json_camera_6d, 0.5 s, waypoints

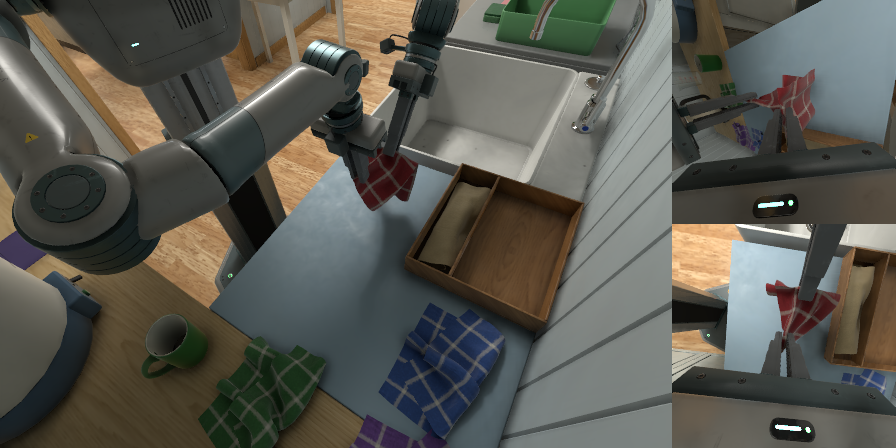R 49 -104 697, 22 42 88, 83 40 -39, 9. L 119 -161 725, -26 90 36, 50 -20 84, 9. Base. Camera 669, -11 -58 -81
{"right": {"position": [0.049, -0.104, 0.697], "rotation": [0.520, -0.813, 0.262, 0.827, 0.401, -0.394], "gripper": 0.009}, "left": {"position": [0.119, -0.161, 0.725], "rotation": [-0.828, -0.396, 0.397, 0.499, -0.198, 0.844], "gripper": 0.009}, "base": [0.000, 0.000, 0.000]}

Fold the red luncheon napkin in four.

{"right": {"position": [0.049, -0.104, 0.697], "rotation": [0.519, -0.814, 0.262, 0.827, 0.400, -0.395], "gripper": 0.006}, "left": {"position": [0.120, -0.161, 0.726], "rotation": [-0.828, -0.396, 0.397, 0.499, -0.198, 0.844], "gripper": 0.005}, "base": [0.000, 0.000, 0.000]}
